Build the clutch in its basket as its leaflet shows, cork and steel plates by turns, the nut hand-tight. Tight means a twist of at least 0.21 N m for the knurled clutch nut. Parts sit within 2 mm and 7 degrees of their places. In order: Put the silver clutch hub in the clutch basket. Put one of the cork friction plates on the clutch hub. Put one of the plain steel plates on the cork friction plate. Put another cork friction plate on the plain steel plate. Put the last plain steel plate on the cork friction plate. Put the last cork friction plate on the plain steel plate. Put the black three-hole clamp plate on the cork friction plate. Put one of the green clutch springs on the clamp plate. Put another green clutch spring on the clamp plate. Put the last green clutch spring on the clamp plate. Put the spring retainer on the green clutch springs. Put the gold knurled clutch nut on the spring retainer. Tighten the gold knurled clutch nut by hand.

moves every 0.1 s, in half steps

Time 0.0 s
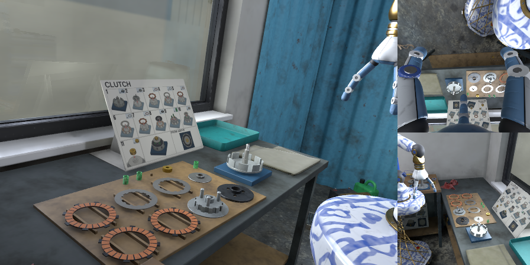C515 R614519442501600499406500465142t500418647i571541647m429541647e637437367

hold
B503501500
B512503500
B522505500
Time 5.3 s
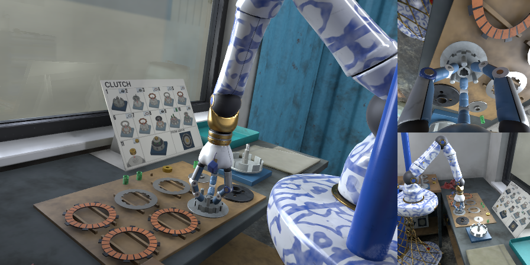C515 R524594446500600500422500562027t500480647i520512646m481511646e540458414

Rt500503500i496498500m504497500
Rt500500499i496498500m504497500
Ri496498500m499500500
Rt500505498i497498499m504498498
Rt500512496i490494495m512493494
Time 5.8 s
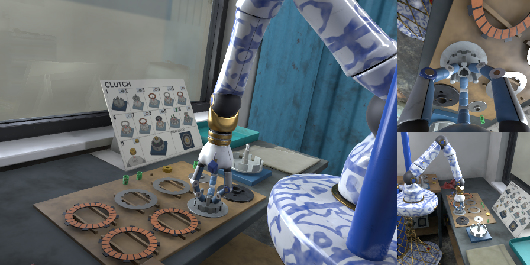C515 R524594446499600500422500562023t500482646i517510647m483510647e540458414

Rt500515494i486492492m516490491
hold
R500498500t500512495i486492492
R502484501
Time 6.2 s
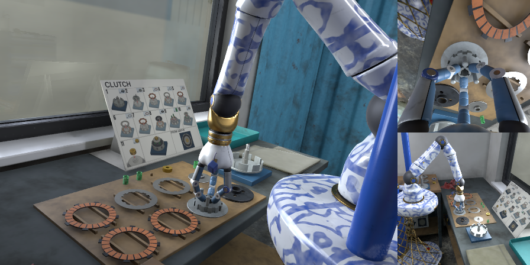C515 R524594446500600500422500562020t500484646i517510646m484509646e540458414

R503466504
R507450513
R514438530t500513494i485491492m517491491
R526444556t500514493i483490490m519490490
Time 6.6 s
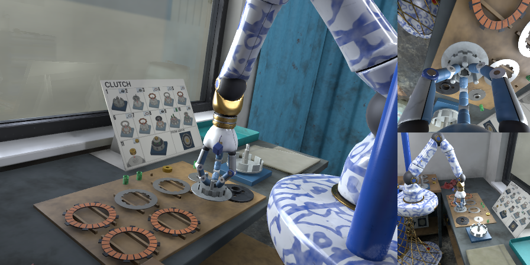C515 R526583450499600500422499562020t500484647i516510646m484509646e545452411

R537456582t500516492i481489489m521489488
R542464598501498498500t500517491i480489488m521488487
R549464603
R549464606501498498500
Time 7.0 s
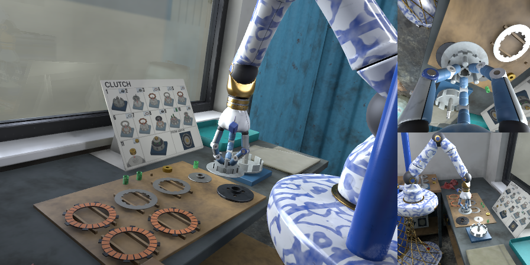C515 R535575472500600500421500561020t500484646i516510646m484509646e551451419

R549466606
R548468605
R548466605502498501500e512522551
R549470608
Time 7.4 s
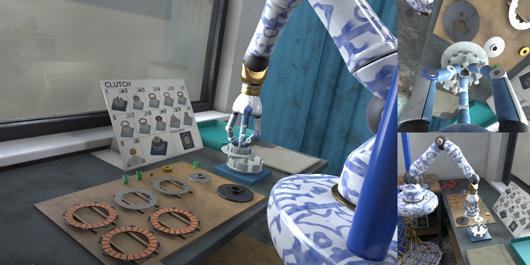C515 R546568495499600499420500560020t500484646i516510646m484509646e555454430

R548476605501498498500
R543484596
R537492582
R526502556
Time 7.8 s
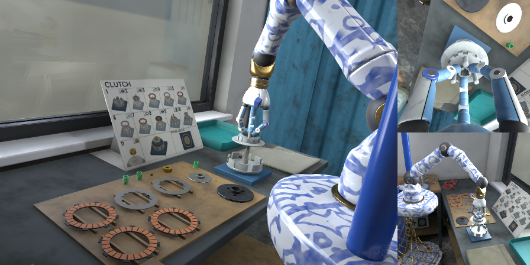C515 R555565515500600499420501560020t500484646i516510646m484509646e558462443

R515508532t500516492i480488487m522489487
R506506514
hold
R500498500
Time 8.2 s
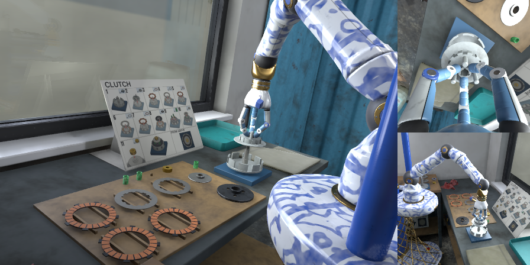C515 R556567518500600499420501560020t500484646i517509646m484510646e559465447

R500498500502500501500
hold
hold
R497500496
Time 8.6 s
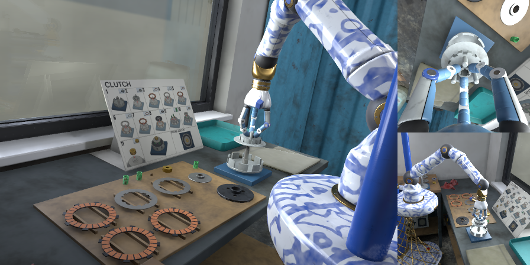C515 R556567518500600500420500560020t500484646i517509646m484510646e559465446

R496504496i479490487
R496510496500498500500
R497518496
R500520500
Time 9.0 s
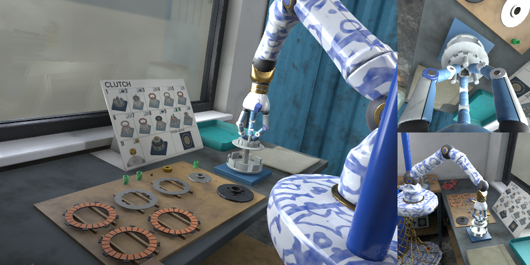C515 R555570517500600500419500559020t500484646i516510646m484510646e559465447

R500520500
R500512500
hold
hold
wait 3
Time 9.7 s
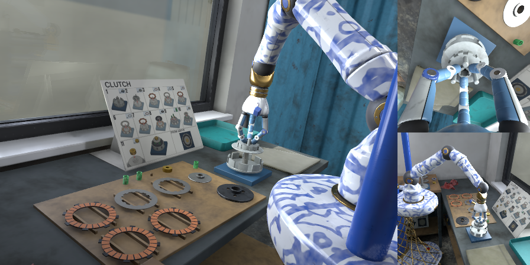C515 R555573517500600500419500559020t500484646i516510646m484510646e558467448

R502500501501498498500
R502504501501496498500
R500506500t500515492m523490487
R501508498
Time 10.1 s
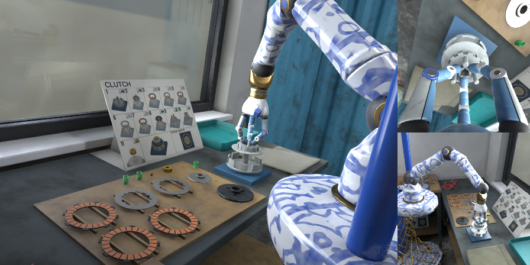C515 R555574517501600500418500558020t500485646i516510646m484510646e558467448

R501510498
R500510500
R500508500
R500508500
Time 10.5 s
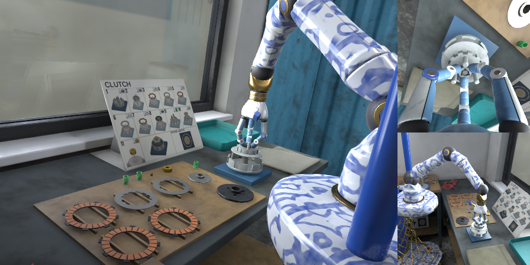C515 R555576517501600500418500558020t500485646i517510646m484510646e558468449

R500510500
R500510500
R500508500
R503508499
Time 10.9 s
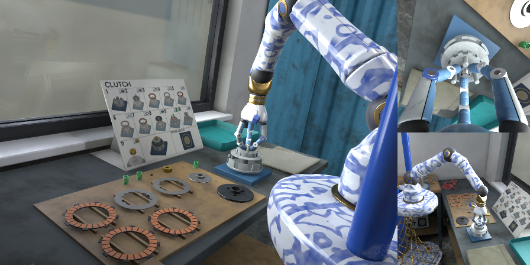C515 R555579517501600500418500558020t500485646i517510646m484510646e557470450

R502508501
R500510500
R500510500
R500510500
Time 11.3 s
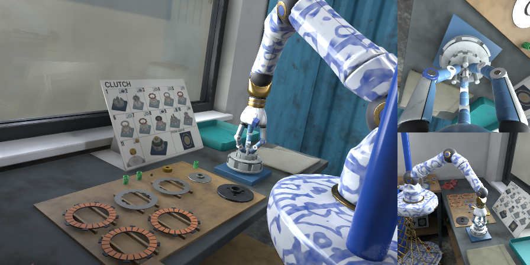C515 R555582517501600500418500558020t500485646i517510646m485511646e557471451

R500508500
R500508500t500514493i477489487
R500508500
R500510500
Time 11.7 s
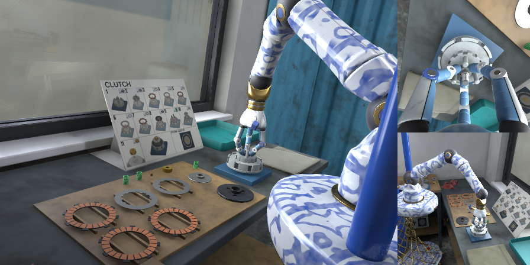C515 R555584517501600500418500558020t500485646i517510646m485510646e557472451

R502510501
R502508501
R500508500
R500510500e493508501
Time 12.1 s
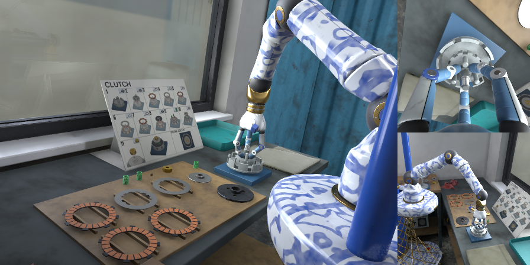C515 R555586517501600500418500558020t500485646i517510646m485511646e557473452

R502510501
R500506500i477490487m522488487
hold
hold
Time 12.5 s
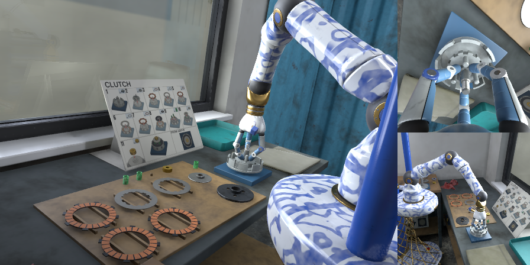C515 R555588517501600500418500558020t500485646i517511646m484510646e556475453

hold
Rt500507497i488495494m512494494
Rt500499500i500499500m501500500
R502496501i501500500m499500500
Rt500499500i501501500m499501500
R500496500t500499499i501501499m499501499
R500492500t500497500m498501500
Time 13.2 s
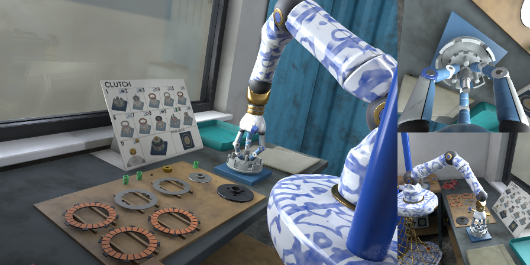C515 R556587517501600500418500558025t500482646i520512646m483511646e556474452

R501478498t500490500i507504500m493504500
R499460497t500485501i512507501m488506501
R495440488t500482500i516509501m484508500
R488430476t500482500i516509500m483509500
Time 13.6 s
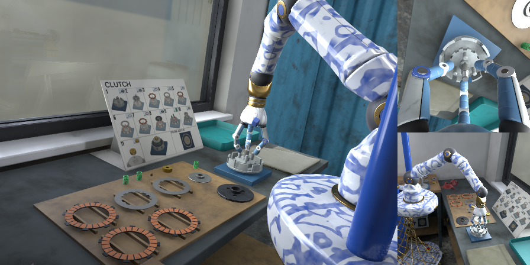C515 R555579516500600500418500558051t500467647i530518647m472517647e557469449

R473446451t500482500i517509500m483509500
R460470424t500482500i517509500m484509500
R449490402t500482500i517509500m484509500e476458432
R442504390497502501500t500482500i516509500m484509500e474464428
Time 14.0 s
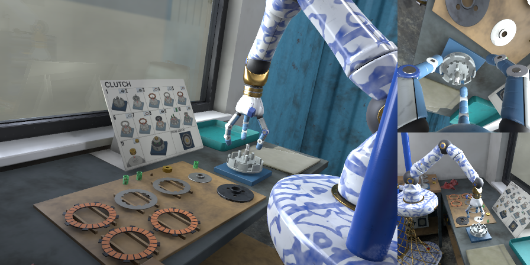C515 R547571501501600501418500558097t500444647i550529647m452528647e554458436

R437514385t500484500i514509500m485509500
R439518386t500488500i508505500
R440518384498502499500i503502499
R438520383
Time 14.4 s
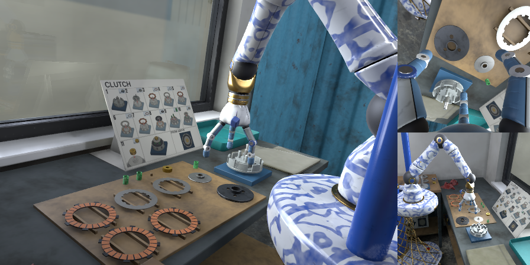C515 R534574476501600501419500559129t500427647i563537647m437536647e550453421

R437520385497502501500t500501500
R439520386
R440520384499502502500e477498435
R440520384e476504432
